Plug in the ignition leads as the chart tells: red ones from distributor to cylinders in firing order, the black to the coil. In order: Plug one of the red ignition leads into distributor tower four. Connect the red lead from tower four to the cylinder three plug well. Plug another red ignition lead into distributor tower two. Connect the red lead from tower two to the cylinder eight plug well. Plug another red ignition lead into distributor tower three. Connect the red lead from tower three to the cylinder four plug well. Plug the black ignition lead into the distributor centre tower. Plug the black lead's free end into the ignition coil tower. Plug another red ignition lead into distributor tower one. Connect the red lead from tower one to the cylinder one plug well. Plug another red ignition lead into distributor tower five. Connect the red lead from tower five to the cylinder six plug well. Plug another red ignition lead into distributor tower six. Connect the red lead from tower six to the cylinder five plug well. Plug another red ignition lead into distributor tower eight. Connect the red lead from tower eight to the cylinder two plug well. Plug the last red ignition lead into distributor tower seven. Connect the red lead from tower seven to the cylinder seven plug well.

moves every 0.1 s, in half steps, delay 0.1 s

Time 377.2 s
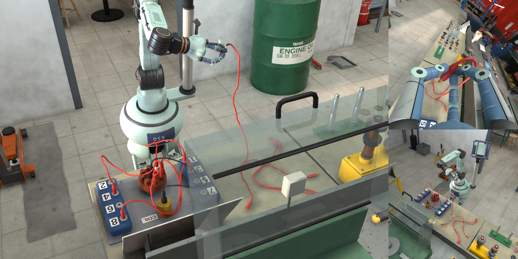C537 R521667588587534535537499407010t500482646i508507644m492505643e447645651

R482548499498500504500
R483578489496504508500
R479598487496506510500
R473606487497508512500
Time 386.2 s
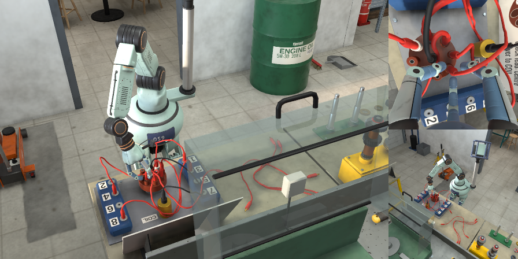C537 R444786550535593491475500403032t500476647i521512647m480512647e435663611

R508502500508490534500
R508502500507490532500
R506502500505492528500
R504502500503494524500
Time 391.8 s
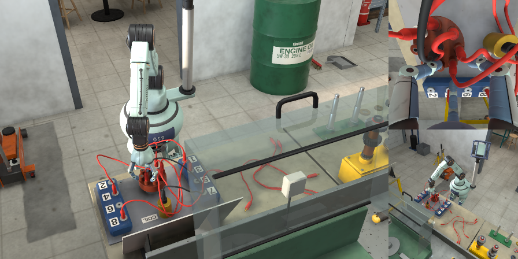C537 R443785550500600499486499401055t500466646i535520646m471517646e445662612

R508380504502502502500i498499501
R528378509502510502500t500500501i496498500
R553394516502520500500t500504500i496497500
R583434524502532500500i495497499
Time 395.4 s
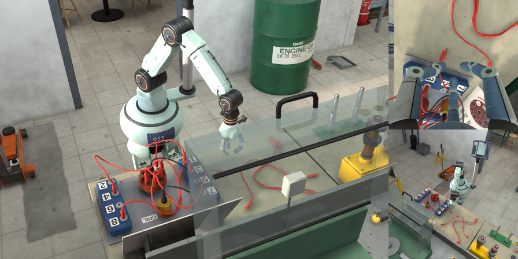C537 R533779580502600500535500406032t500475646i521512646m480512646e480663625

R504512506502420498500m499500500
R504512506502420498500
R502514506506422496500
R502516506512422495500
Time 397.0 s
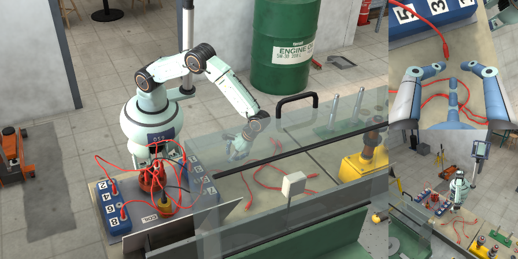C537 R535794585458589517537500593034t500475646i521513647m479512647e502688614

R504516508501430518500
R502514508501438516500
R500512506499452512500
R500508504498466508500
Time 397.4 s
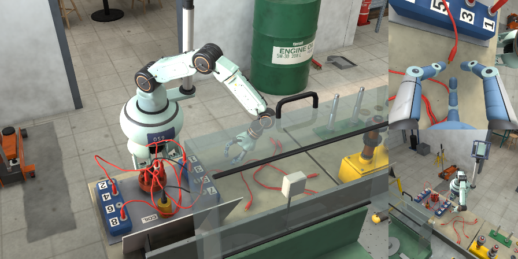C537 R535797586444583493487500599034t500475646i521513647m479512647e509692621

R500504502498482504500
R500502500500494502500
hold
R500500500
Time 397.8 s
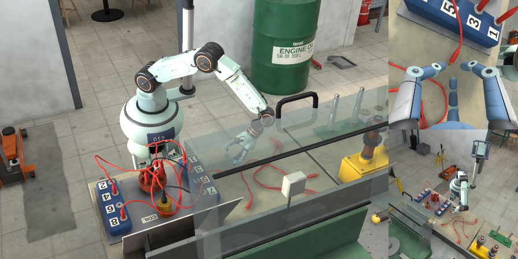C537 R535798586443581486475500597034t500475646i521513647m479512647e511691623

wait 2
R490510500500500496500
R478520499
R466528500502502494500
R462534500502502492500
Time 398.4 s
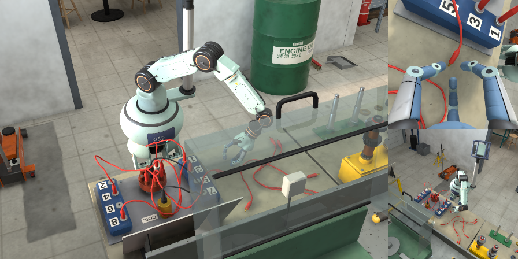C537 R533800586444582485475500597034t500475646i521513647m479512647e510691622

R464536500502500494500
R468534499502500496500
R474532497
R480528495500500498500
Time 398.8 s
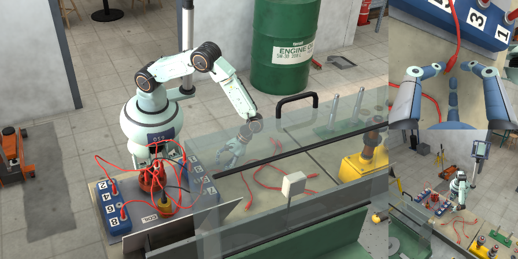C537 R525808586448584487476500597034t500475646i521513647m478512647e507690620

R486522497
R490514498
R496508498
hold
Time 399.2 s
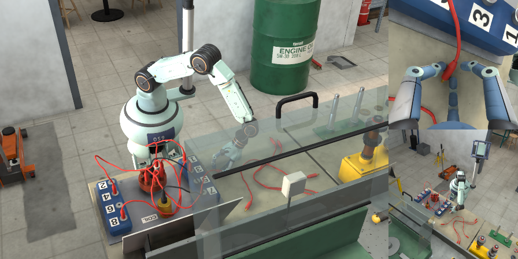C537 R521813585449585487476500597034t500475646i521513647m479512647e507691618

R500500500
hold
Rt500505500i496497500m504498500
hold
Rt500505500i496497500m504498500
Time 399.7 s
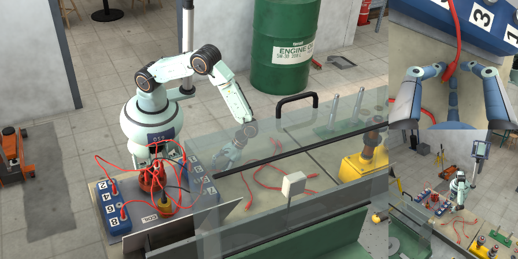C537 R521813585449585487476500597030t500477647i520512647m480512647e507691618

Rt500505500i496497500m504497500
Rt500505500i496498500m504497500
Rt500501500i495498500m502499500
Rt500505498i494497497m506496497
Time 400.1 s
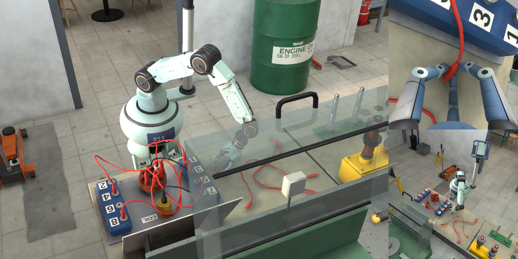C537 R521813585449585487476500597022t500482647i516509647m483510647e507691618

Rt500515492i482489489m518489489
Rt500524486i473484480m528483480
Rt500526484i473482478m528483479
Rt500527484i478482482m520485484
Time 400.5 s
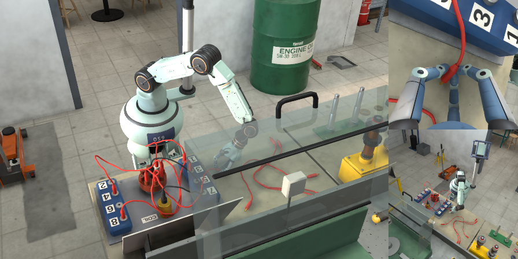C537 R521813585449585487476500597007t500483646i506507642m494507642e507691618

Rt500525485i480485483m520485483
hold
hold
R500474500
R502442498502504496500
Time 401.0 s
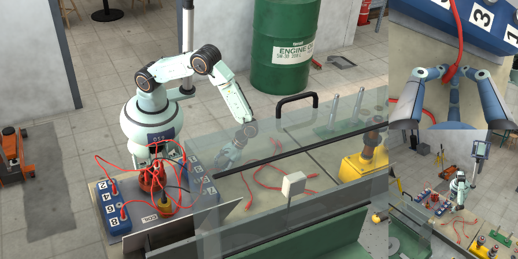C537 R521813585449585487476500597006t500484646i505506642m494507642e507691618

R506410496503510488500
R508388494503516480500
R510376490505524474500
R509376488505530468500
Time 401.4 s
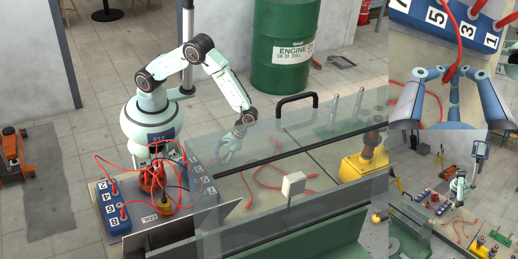C537 R523795584456589491483501598006t500484646i505506642m494507641e498678621

R503384480503538470500
R495390472499544474500
R484402467497548480500
R476414463497550484500
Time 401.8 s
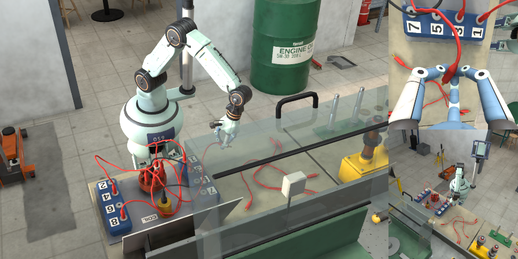C537 R524769580476597502511501599006t500484646i505506642m494507641e481663626

R470424461497552488500
R466428458498552492500
R464432458496552494500
R464434458496552494500
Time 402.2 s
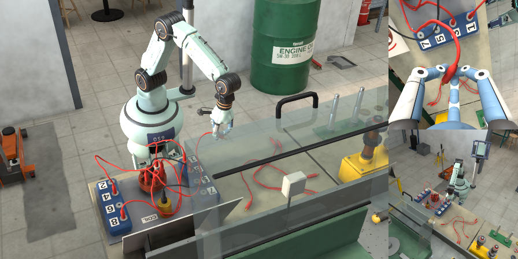C537 R518751572488599507548500588006t500484646i505506642m494507641e471658627

R464434458494552494500
R464436458494552496500
R458446460496552496500t500525485i480487484m519485484
R452460458496554498500
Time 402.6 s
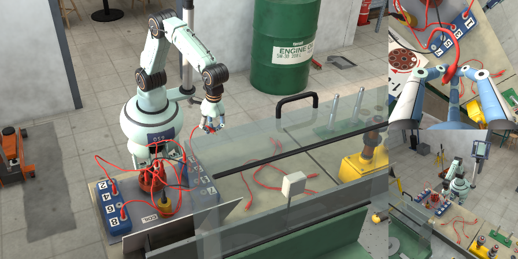C537 R511737562495600506578500562006t500484646i505506642m494507641e465656628

R446478458498554500500
R440492459500552502500
R434510459502552502500
R426522459504552500500
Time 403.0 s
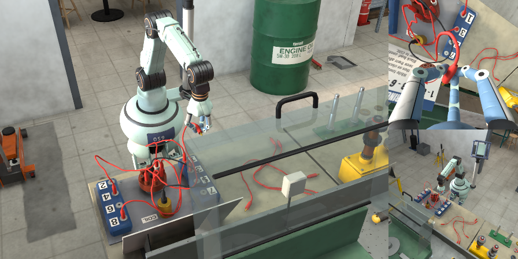C537 R499731553498600506597500526006t500484646i505506642m494507641e461656626

R422530460506552500500
R420536460506552500500
R420538462506552500500
R420536462508552500500
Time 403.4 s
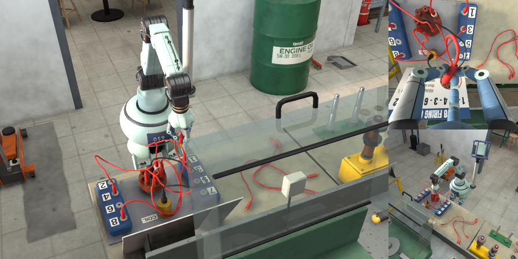C537 R482737544502599510599499486006t500484646i505506642m494507641e457658619

R420534462510552498500
R420534464512552495500
R423532470514548491500
R425528473515546487500
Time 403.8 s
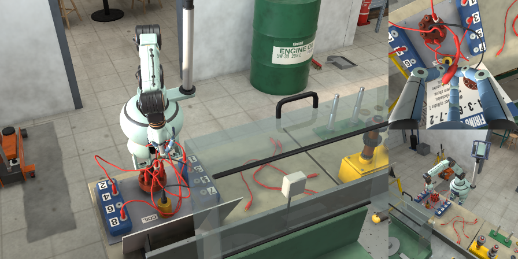C537 R465745536510598516585500448006t500484646i505506642m494507641e450664610

R427526475517546485500
R431524477517544481500
R433522481517544475500i480485483
R433522483517542473500
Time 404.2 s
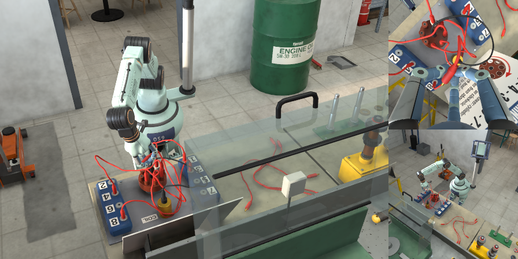C537 R449751530528593522562500422006t500484646i505506642m494507641e440672600

R435522485515542471500
R437524485513542469500
R439528487510540467500
R443534489508538466500
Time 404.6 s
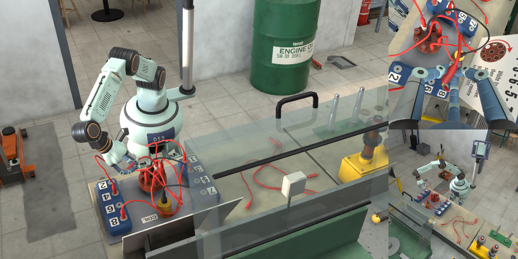C537 R436755526555582519534500406006t500484646i505506642m494506641e426680595

R447542490506536462500
R454548492504532460500
R462558494502528458500
R470568495500526456500
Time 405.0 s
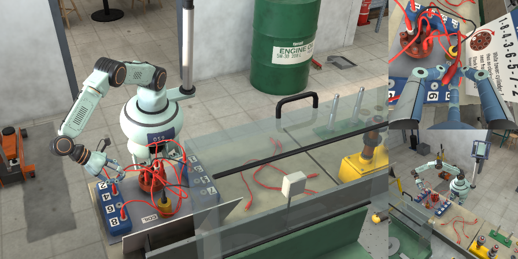C537 R425763524579561505507499400006t500484646i505506642m494506641e411690592

R478578495498522456500
R482582497498518462500
R488574499499512472500
R496554500497504482500
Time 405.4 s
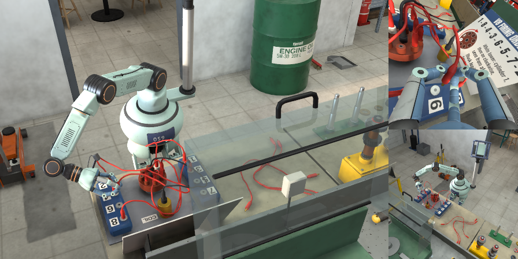C537 R419779522594534490489500401006t500484646i505506642m494506641e400708588

R500528500
hold
hold
R500500500
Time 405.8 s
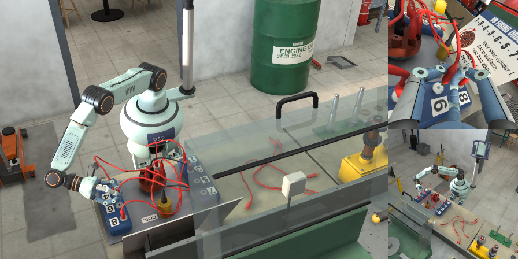C537 R419786522596526488488500401006t500484646i505506642m494506641e397717587

hold
hold
hold
hold
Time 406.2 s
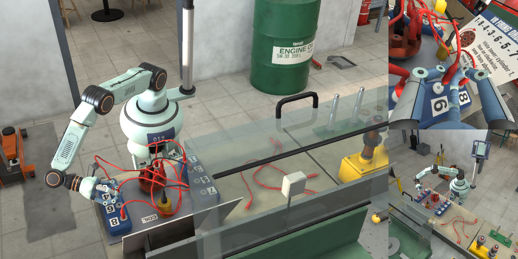C537 R419786522596526488488500401006t500484646i505506642m494506641e397717587

R500506502t500523487i482487486m518486486
R500514502t500520489i486489489m515488489
R500520502t500518491i488490491m513490491
R500522502t500517492i490491493m511491493
R502522500t500516492i491492493m510491493
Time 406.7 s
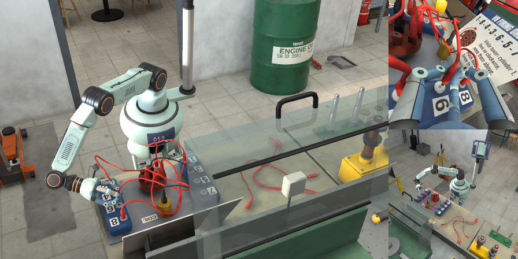C537 R419789522596526488488499401006t500483646i505506642m494506642e397719586

R504520498t500515493i492492494m509492494
R504516498
R504510498t500514493i493493495m508492495
R500506498
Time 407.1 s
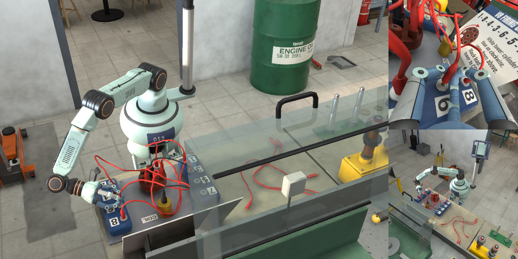C537 R420793522596526488488500401007t500483646i505506642m494507642e397722586

R494504498m507493495
R490504498
R488506499
R488506499
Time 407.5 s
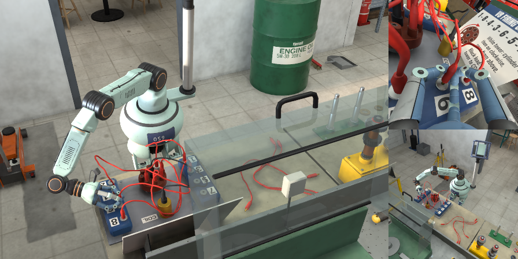C537 R419793522596526488488499401007t500483646i506506643m494507642e397723586

R490508498
R494510500
R496512500
R498512498
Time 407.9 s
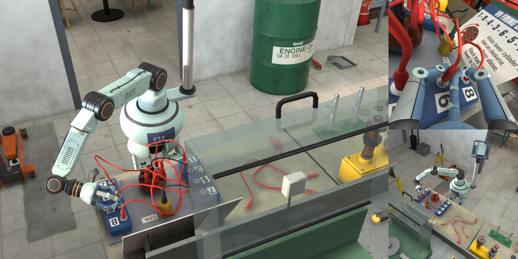C537 R418794522596526488488500401007t500483646i506506643m494506642e396724586

R500510498
R500508500500500500500
R502508500
hold
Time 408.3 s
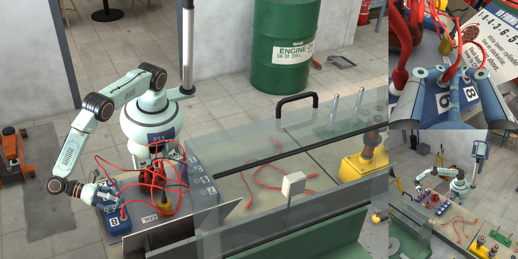C537 R419795522596526488488500401007t500483646i506506643m494506642e396725586

R502508498
R500508498
R498506500t500513494i493494496m506494497
R498506500
hold
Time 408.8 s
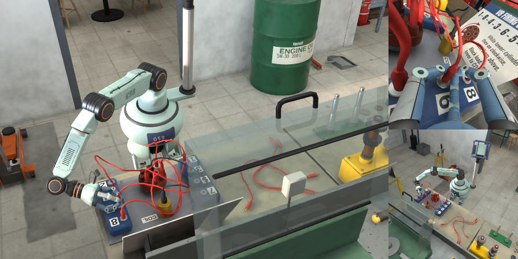C537 R419795522596526488488500401006t500483646i506505643m494506642e396725586

Ri493494495
Rm506493496
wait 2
Rt500507497i496497498m503497498
Rt500501500i499500500m501500500
R498506500500500502500t500498500i502501500m498501500
Rt500496500i503502500m496502501
R500502500500500506500t500493499i508504500m490504501
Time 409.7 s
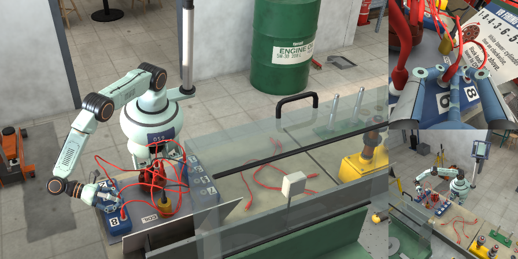C537 R419796522596526488487500401009t500481647i508506644m495507643e396725586

R498500500500502510500t500494499i509504502m485505503
R498498500503502516500t500497500i509504503m482505504
R498498502505502524500i506503502m482504504
R500496504505504530500i504502502m485503504
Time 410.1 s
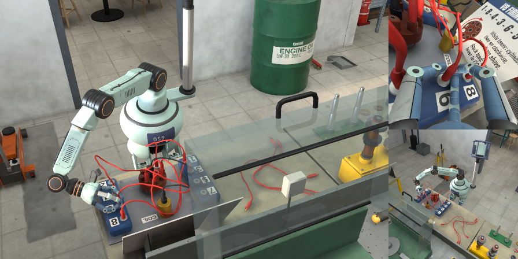C537 R418795521593534487487499401025t500476646i516510645m486511644e397720586

R502494504506506534500m488502503
R502494502508508538500
R500496502508508538500t500501500i501500500
R500494502508510536500m498498500
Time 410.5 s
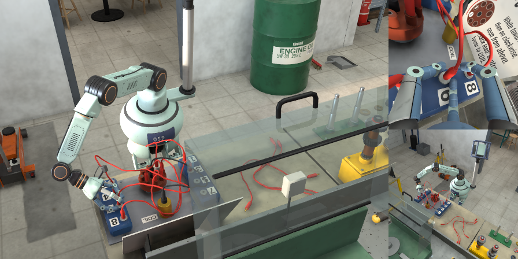C537 R418795522581556485482500402037t500475647i520512647m473515648e403705588

R502494502508510536500m501498500
R504494502508512536500m506498499
R504494502510514536500m508498499
R502496502512514535500
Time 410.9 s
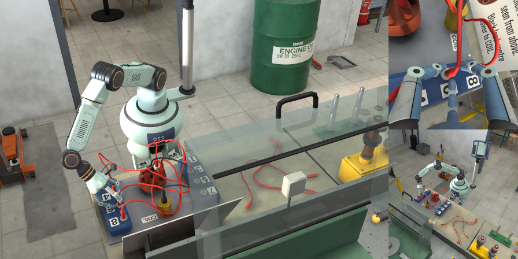C537 R418795522562577483474500403036t500476647i520512647m472513648e411691591

R504498502512516533500m505499499
R504498500511518532500
R504498500511518530500
R502498500513520529500
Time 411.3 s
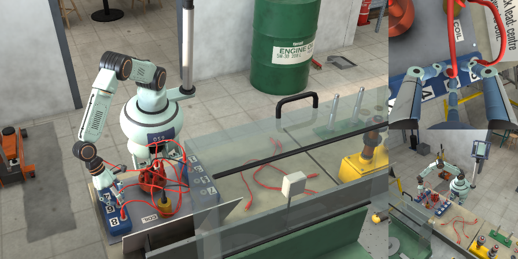C537 R418795523538591484462500407032t500476647i521512647m479512647e421682594

R502498500515520529500
R504500500515520527500
R504500498515520525500
R502500498513516521500
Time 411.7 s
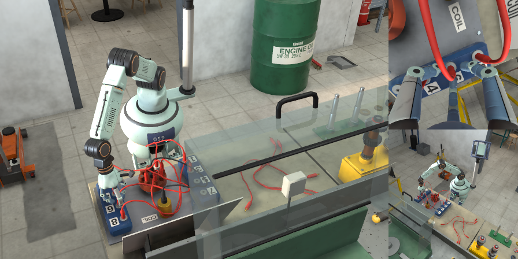C537 R418795523516598490449500414032t500476647i521512647m479512647e428680594

R502500498511514518500
R500502500509510514500
R500502500506508510500
hold
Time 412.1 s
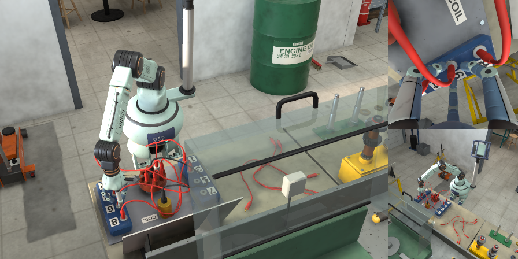C537 R418795523502600498440499420032t500476647i521512647m479512647e432681593

hold
hold
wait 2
R498500504t500505500i496497500m505497500
R496500506
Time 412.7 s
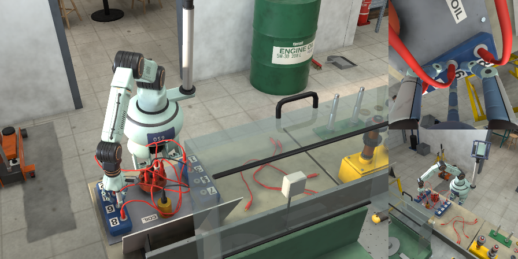C537 R418795523500600499439499421032t500476647i521512647m479512647e433682592

R496500504t500505500i496497500
Rt500505500i495497500m505497500
Rt500505500i495498500m505497500
Rt500504499i494497498m506497498
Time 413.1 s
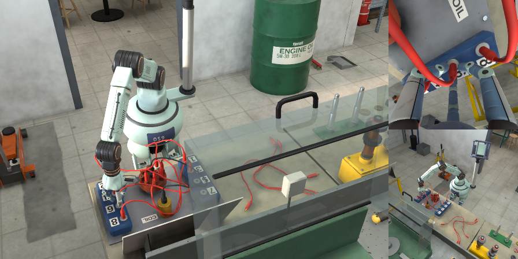C537 R418795524500600499439499421020t500482647i516509647m484509647e433681593

Rt500511494i485492491m515492491
Rt500511494m513492491
Rt500512494i486491492m511493493
Rt500513494i486490492m512493493
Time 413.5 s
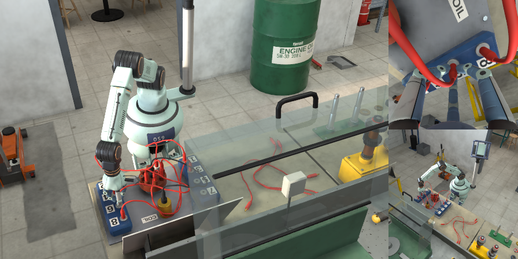C537 R418795524500600499439500421011t500485646i512508645m491506644e433681593

Rm511494494
hold
Rt500512494i487491492
Rt500511495i488491493m510494495
Rt500510495i489492493m509495495
R498500500502500494500i490492494
R496502500502500490500t500510496m508495496
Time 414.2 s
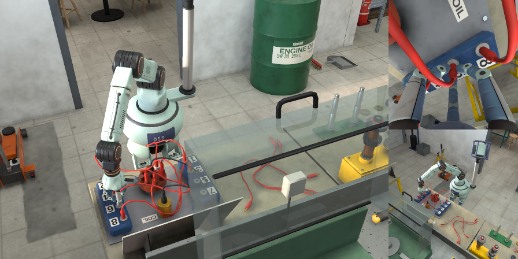C537 R418795524500600500439500421011t500485646i512507646m490505645e433681593

R496506500t500509496i491492495m507496496
R498510500t500510496i490492494m508496496
R498516500t500511495m509496495
R498524500t500512495i488491493m509495495
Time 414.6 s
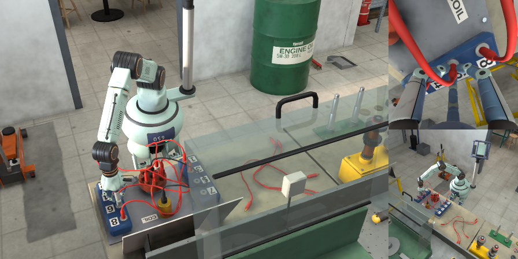C537 R417795524504600500439502421010t500485646i512507646m491505645e431682592

R498528502502500500500
R500532502t500512494i486492492m511494494
R500536500t500513493i485491491m512494493
R500538500t500514493i485491491m513493492
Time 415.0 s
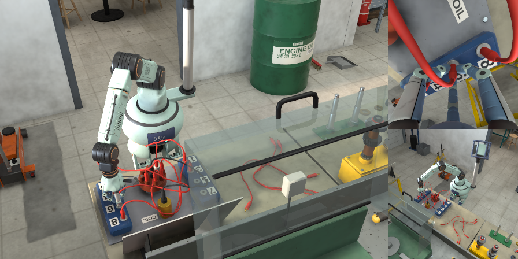C537 R417797524504600500439503421010t500486646i511508645m491505644e431683591

Rt500516493i483489490m516492491
Rt500520490i478486485m521489486
Rt500523488i475484482m524487483
Rt500523487
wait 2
R502518500500500504500t500511495i487491493m513493493
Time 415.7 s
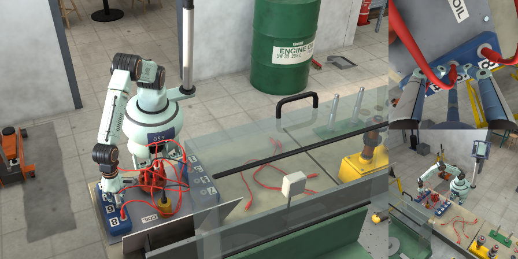C537 R417798524505600500439503421009t500486645i510508644m491504643e431684591

R502508500500500510500t500500501i499500500m501500500
R502506500t500498500i502501500m499501500
R502506500t500496500i503502500m497502500
R500504500t500493499i506503500m494504500
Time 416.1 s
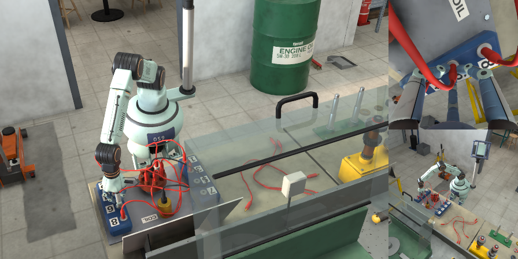C537 R417797524500600500439500421013t500484646i512509645m489505644e432683592

Rt500492500i509503501m491506501
R500496502i507502502m492505503
R500486502t500498501
R500466500
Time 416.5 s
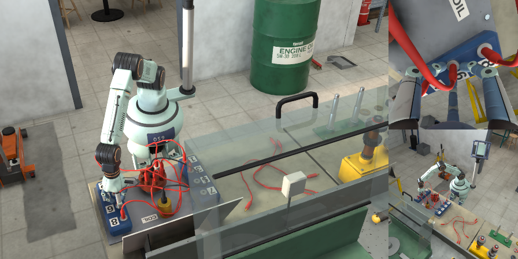C537 R417797524500600500439500421030t500476646i520512646m481511646e432683592

R500444500
R500412500
R502388500
R506378502500498500500
